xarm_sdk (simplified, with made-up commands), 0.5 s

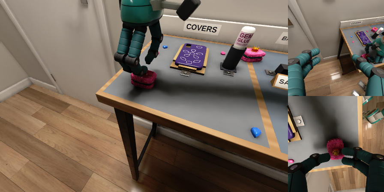R 429 -32 44, 0 1 -100, -80 60 0, 23, tips 0 -20 130, 12 19 131, -12 19 131. L 518 195 249, 53 -56 -64, -73 -68 1, 75, tips 0 46 146, 12 -45 147, -12 -45 147. Base. Head -6 45. Camera 189 -8 193, 71 -7 -70, -10 -99 0
right.set_servo_cartesian([428.7, -32.5, 44.3, 179.9, 0.3, -126.7])
right.set_gripper_position(152)
right.move_thumb(0.0, -20.3, 129.6)
right.move_index(11.5, 19.5, 130.6)
right.move_middle(-11.5, 19.2, 130.5)
left.set_servo_cartesian([518.2, 194.5, 249.5, 179.5, -50.5, -46.4])
left.set_gripper_position(502)
left.move_thumb(0.0, 46.2, 145.8)
left.move_index(11.5, -45.4, 146.5)
left.move_middle(-11.5, -45.4, 146.5)
base.move(0.0, 0.0, 0.0)
head.move(-5.8, 44.7)

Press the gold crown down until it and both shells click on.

right.set_servo_cartesian([429.2, -32.5, 29.0, 179.9, 0.3, -126.7])
right.set_gripper_position(151)
right.move_thumb(0.0, -20.2, 129.6)
right.move_index(11.5, 18.9, 130.8)
right.move_middle(-11.5, 19.0, 130.9)
left.set_servo_cartesian([518.4, 194.4, 248.8, 179.4, -50.4, -46.3])
left.set_gripper_position(506)
left.move_thumb(0.0, 46.5, 145.8)
left.move_index(11.5, -45.8, 146.5)
left.move_middle(-11.5, -45.8, 146.5)
base.move(0.1, 0.2, 0.0)
head.move(-5.7, 44.7)
